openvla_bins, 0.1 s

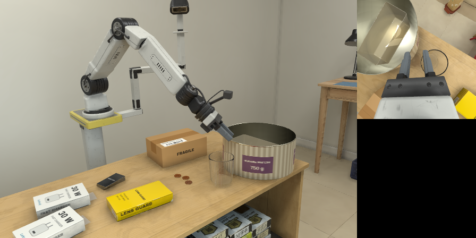R 163 53 894, 72 70 -2, -28 26 -93, 26. Camera 1339, -5 -96 -28

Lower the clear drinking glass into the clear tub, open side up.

123 133 127 129 119 129 98
